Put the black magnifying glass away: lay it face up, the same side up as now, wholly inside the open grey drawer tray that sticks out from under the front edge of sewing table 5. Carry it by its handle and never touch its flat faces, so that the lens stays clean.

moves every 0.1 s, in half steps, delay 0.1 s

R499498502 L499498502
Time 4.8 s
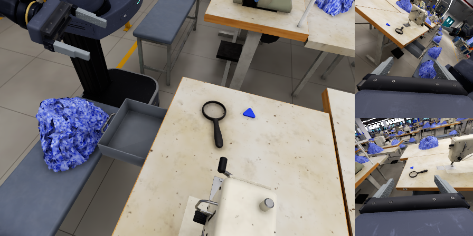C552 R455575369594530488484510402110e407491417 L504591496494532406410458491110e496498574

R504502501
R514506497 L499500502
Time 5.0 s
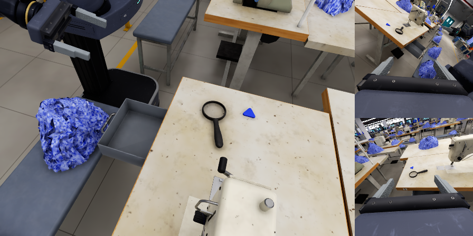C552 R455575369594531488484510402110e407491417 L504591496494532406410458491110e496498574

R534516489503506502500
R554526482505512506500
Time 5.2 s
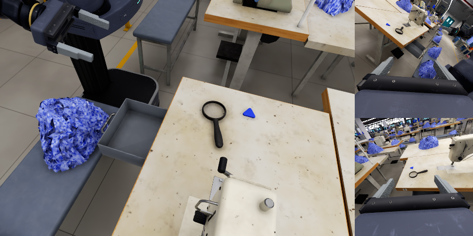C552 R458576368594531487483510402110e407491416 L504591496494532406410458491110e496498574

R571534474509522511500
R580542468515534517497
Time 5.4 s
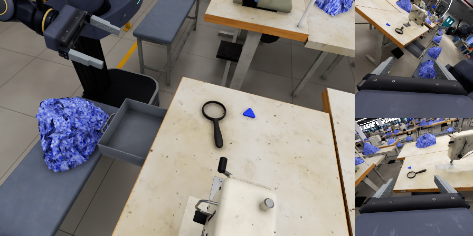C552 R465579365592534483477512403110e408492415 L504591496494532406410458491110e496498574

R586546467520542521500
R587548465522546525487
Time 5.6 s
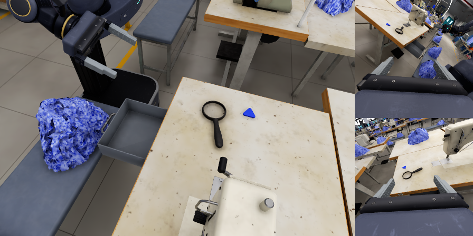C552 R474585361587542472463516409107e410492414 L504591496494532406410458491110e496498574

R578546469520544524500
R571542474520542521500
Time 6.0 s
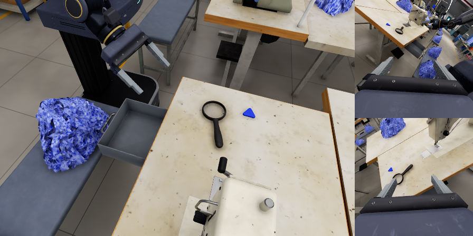C552 R492595354567560456434521428087e418494411 L504591496494532406410458491110e496498574

R558538479515534517500
R561538479516534519487
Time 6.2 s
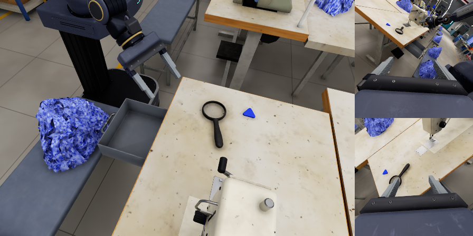C552 R498599352557567452424520439080e429496411 L504591496494532406410458491110e496498574

R571544474518540520500
R577546473517544521486
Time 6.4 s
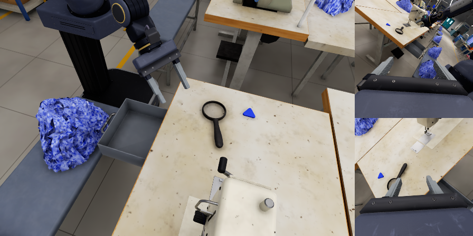C552 R505604350545574451415519451067e443498414 L504591496494532406410458491110e496498574

R580552473517546524500
R573554475518544523495
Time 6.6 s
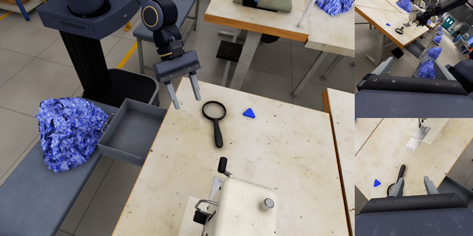C552 R517612346525583450405512472053e466509420 L504591496494532406410458491110e495498574

R568556479518540520500e569604470
R563556483516534519500e551614455
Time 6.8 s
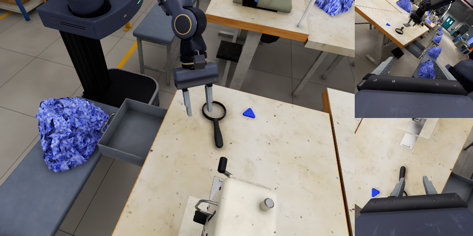C552 R523616344514587452402508484048e471514419 L504591496494532406410458491110e495498574

R555552484511524512500e534610455
R549548485505514506500e525606461
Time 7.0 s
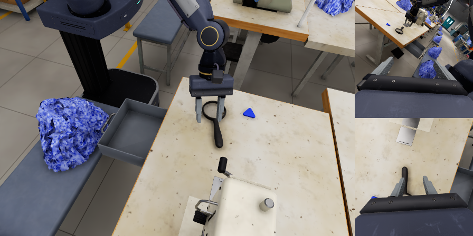C552 R530623342503590456400502496048e477527414 L504591496494532406410458491110e495498575

R541536487502506501500e515586471
R533528491e511570481
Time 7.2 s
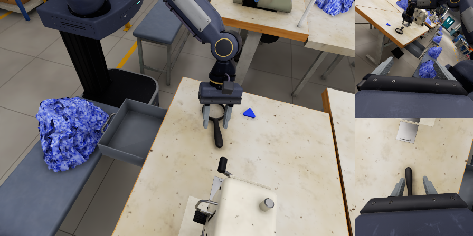C552 R536629340499591458400499501048e480542408 L504591496494532406410458491110e495498575

R522518493e506550487
R511512498e505532493
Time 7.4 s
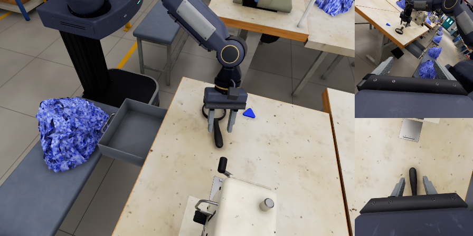C552 R538631339499591458400500501048e480546408 L504591496494532406410458491110e495498575

Re502514497
hold
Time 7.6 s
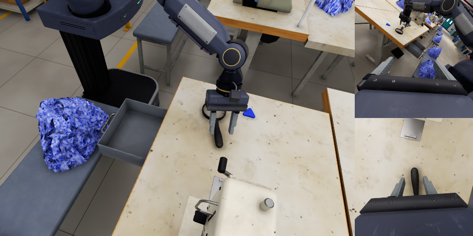C552 R539632339499591458400500501048e481549407 L504591496494532406410458491110e495498575

hold
hold
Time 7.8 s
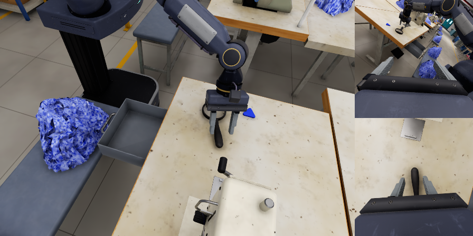C552 R539632339500591458400500501048e481549407 L504591496494532406410458491110e495498574

hold
hold
R497496501
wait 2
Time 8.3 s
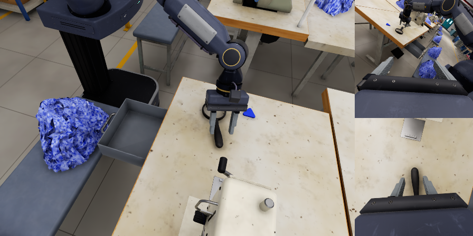C552 R539632339500591458400500501048e481549407 L504591496494532406410458491110e495498574

hold
R497506498
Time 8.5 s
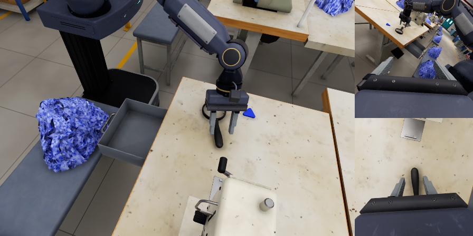C552 R539632339500591458400500501048e480549407 L504591496494532406410458491110e495498574

R493518493
R494526491e497532486
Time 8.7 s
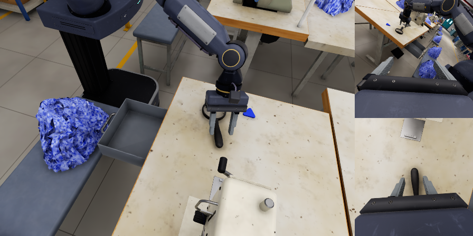C552 R539633338500591458400500501048e481550407 L504591496494532406410458491110e495498574

R496526492500502500500e494538481
R496520495e496532488
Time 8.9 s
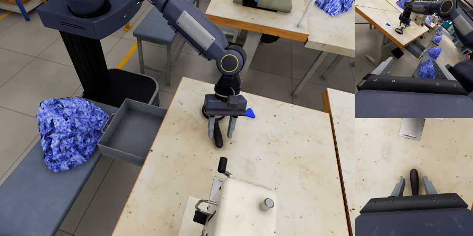C552 R538636337500591458400500501048e480552405 L504591496494532406410458491110e495498574

R497510498e499518494
Re501508498
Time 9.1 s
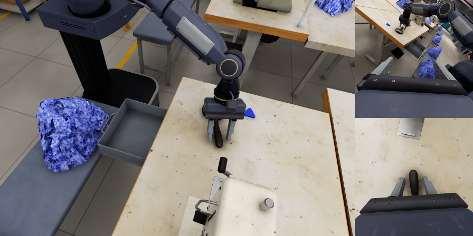C552 R538639336499591458400500502048e479556404 L504591496494532406410458491110e495498575

hold
R499498502
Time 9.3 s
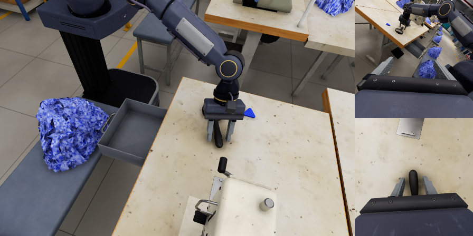C552 R538639336499591458400500502048e479556403 L504591496494532406410458491110e495498574

R499498502500500500460
R499498502500500500460
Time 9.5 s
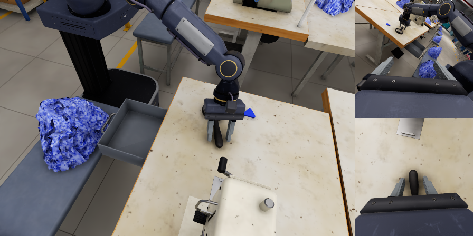C552 R538639336499591458400500502048e479556404 L504591496494532406410458491110e495498574

R499498502500500500460
hold
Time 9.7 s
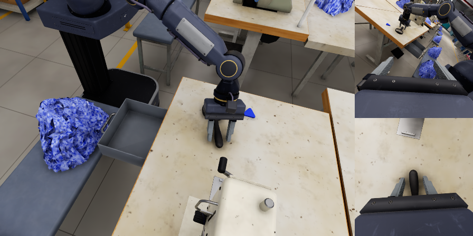C552 R538639336499591458400500502048e479556404 L504591496494532406410458491110e495498574

hold
R497498501500498500464
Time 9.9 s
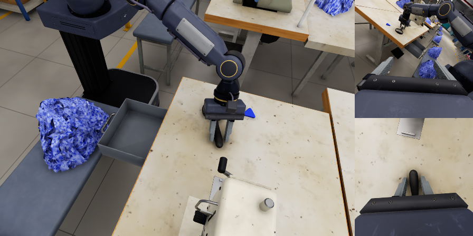C552 R538639336499591458400500502025e479556404 L504591496494532406410458491110e495498574

hold
hold
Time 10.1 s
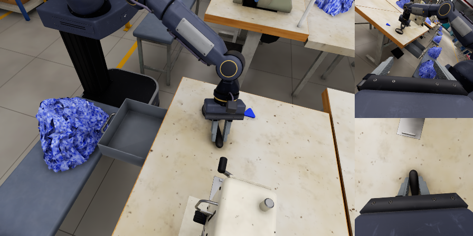C552 R538639336499591458400500501024e479556404 L504591496494532406410458491110e495498574

hold
R498492503
R496486502e498494496
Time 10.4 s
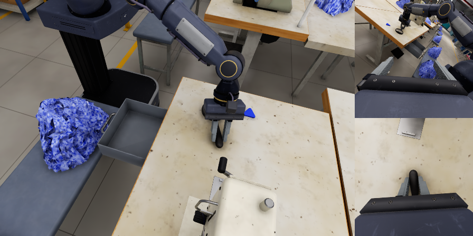C552 R538639336499591458400500501024e479556403 L504591496494532406410458491110e495498574

R497474501e492490490
R494466501e491482492
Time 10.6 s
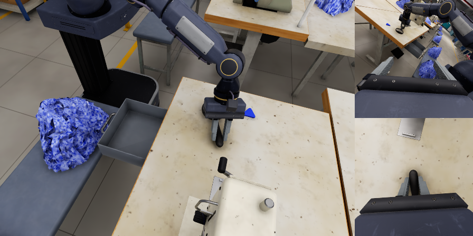C552 R538637336499591458400500501024e479555403 L504591496494532406410458491110e495498574

R489460505e489464495
R483458507500502500500
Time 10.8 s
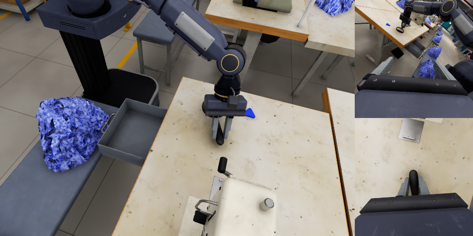C552 R537632336499591458400500501024e477550402 L504591496494532406410458491110e495498574

R481464506
R484480506
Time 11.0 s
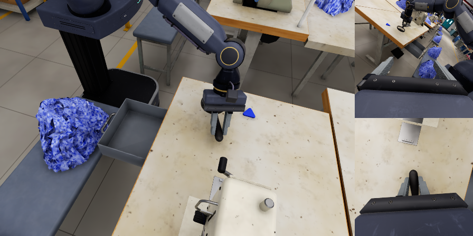C552 R535629337499590457400500502024e476547402 L504591496494532406410458491110e496498574

R492490504
hold
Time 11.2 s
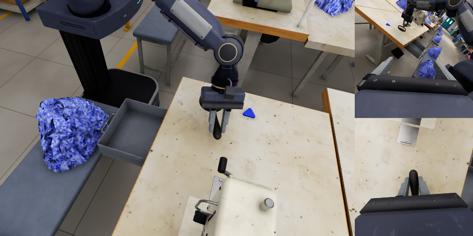C552 R534628337499591458400500502024e475543402 L504591496494532406410458491110e496498574

hold
hold
R487496501
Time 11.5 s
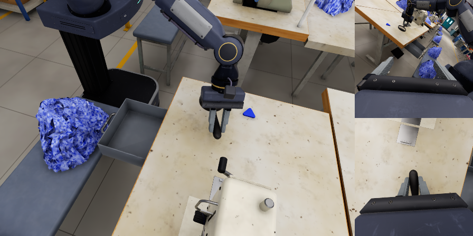C552 R534628337499591458400500502024e475543402 L504591496494532406410458491110e496498574

R472496502500498500500
R447494502500496500500
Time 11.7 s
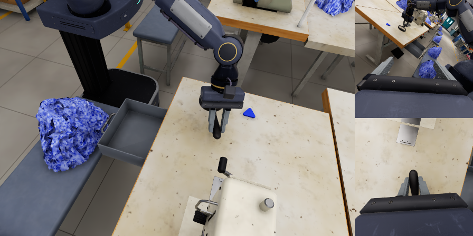C552 R533627337499591457400500502024e474542402 L504591496494532406410458491110e496498574

R424492504503492499500
R408492507503488499500
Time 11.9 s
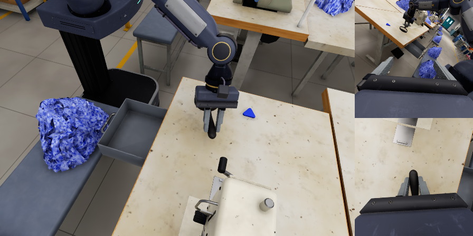C552 R529627337500590457400500500024e471537401 L504591496494532406410458491110e496498574

R399492508502486501500
R399492508500484500500
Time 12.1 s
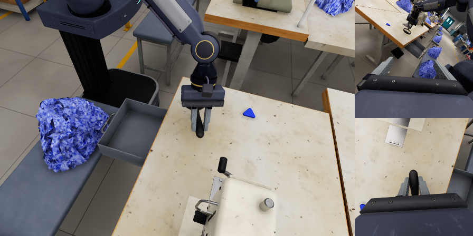C552 R516626338503591458400500494024e461525399 L504591496494532406410458491110e496498574

R399492508500484500500
R398494510503486499500e444452500
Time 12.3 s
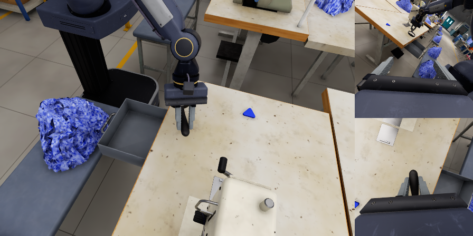C552 R505626339505590458401500488024e454518399 L504591496494532406410458491110e496498574

R399500508503486499500e448462501
R401516507502486501500e455476495
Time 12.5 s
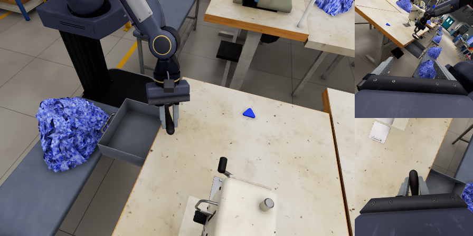C552 R497625340507591458401500484024e451515399 L504591496494532406410458491110e496498574

R411534506502486501500e471494490
R431560505500490500500e505518486
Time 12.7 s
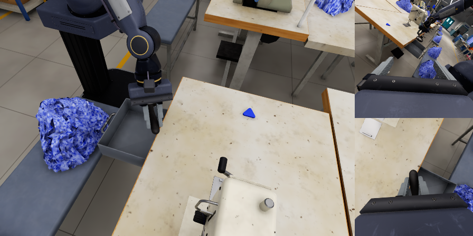C552 R486627340509591459402500478024e446512399 L504591496494532406410458491110e496498574

R453580504500496500500e542544488
R478592504e571564493
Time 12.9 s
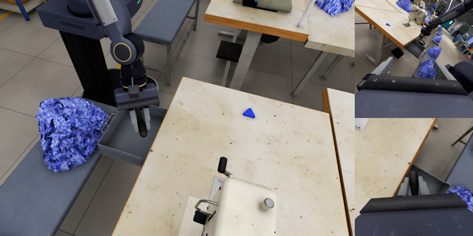C552 R478633341511591460403500474024e446514398 L504591496494532406410458491110e496498574

R493592503e580576500
R502580501e571576506
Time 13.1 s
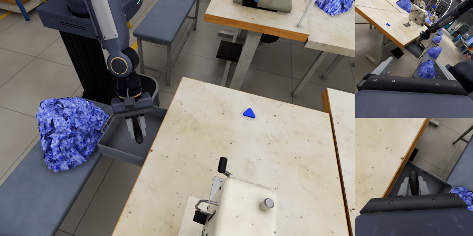C552 R475647341511591460404500474024e458525397 L504591496494532406410458491110e496498574

R502572501e560572505
R501564503e547568503
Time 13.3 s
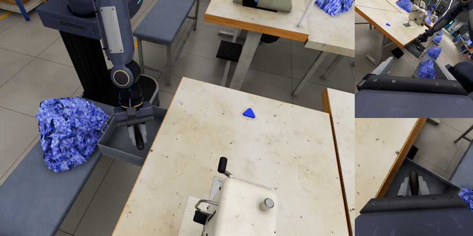C552 R476653341511591460404500474024e461529397 L504591496494533406410458491110e496498574

R498556503500500500500e537560503
R499540502e522546500
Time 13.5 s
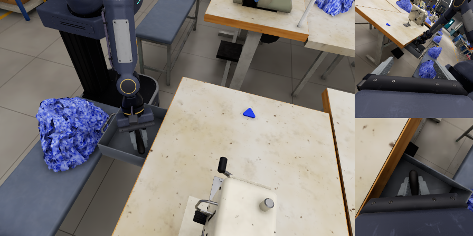C552 R476661341511591460404500474024e467536398 L504591496494532406410458491110e496498574

R499530502e514534500
R499520502e508526498
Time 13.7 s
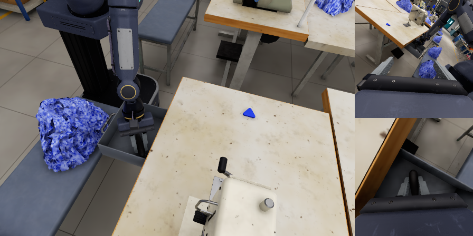C552 R476666341511591460404500474024e470541398 L504591496494532406410458491110e496498574

R499512502e504516498
Re499506497
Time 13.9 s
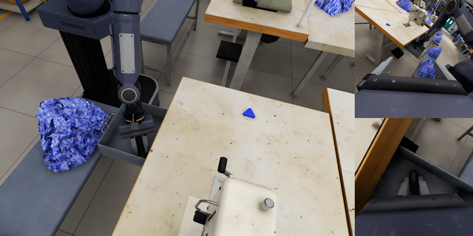C552 R476668341511591460404500474024e471544398 L504591496494532406410458491110e495498574

Re497498498
Re495498497
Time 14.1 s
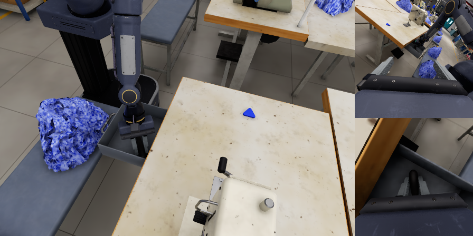C552 R476669341511591460404500474024e472545398 L504591496494532406410458491110e496498574

Re495498497
Re497498498
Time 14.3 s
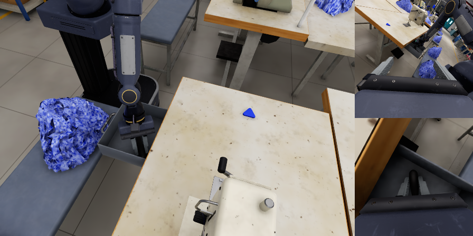C552 R476669341511591460404500474024e472545398 L504591496494532406410458491110e495498574

Re498502496
R499498502500500500518
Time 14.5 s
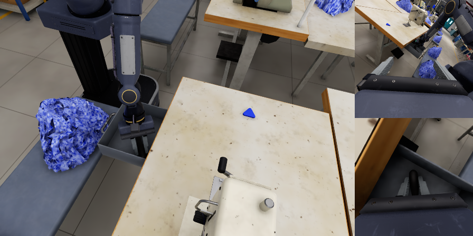C552 R476669341511591460404500474024e472545398 L504591496494532406410458491110e495498574

hold
hold
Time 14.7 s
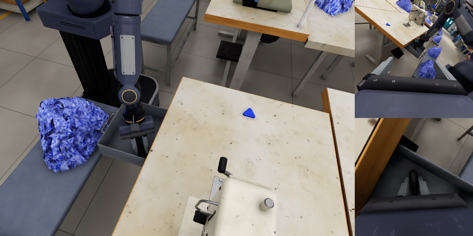C552 R476669341511591460404500474024e472545398 L504591496494532406410458491110e496498574

hold
hold
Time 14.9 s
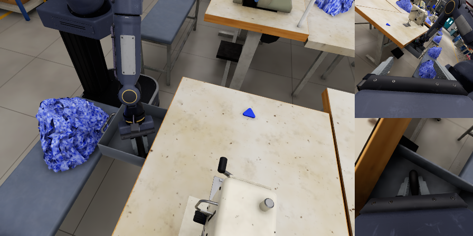C552 R476669341511591460404500474032e472545398 L504591496494532406410458491110e496498574

hold
R499498502
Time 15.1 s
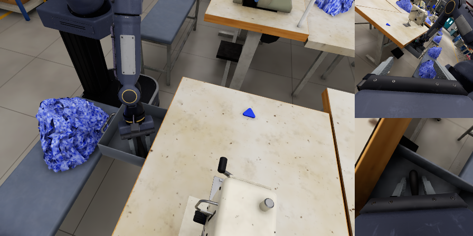C552 R476669341511591460404500474042e472545398 L504591496494532406410458491110e496498574

R499490502
R499478502
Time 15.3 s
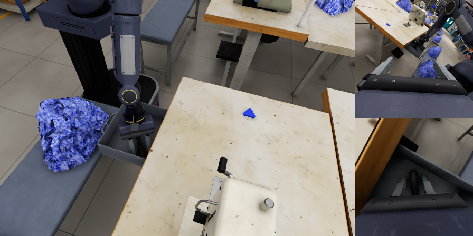C552 R476669341511591460404500474042e472545398 L504591496494532406410458491110e496498574

R499458502
R499440502
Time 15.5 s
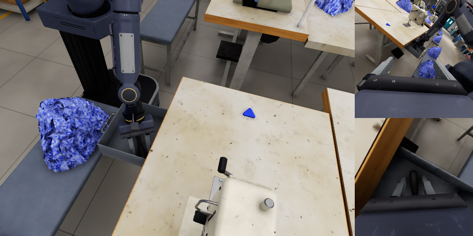C552 R476667341511591460404500474042e471543398 L504591496494532406410458491110e496498574

R498420503
R497404505500500500517
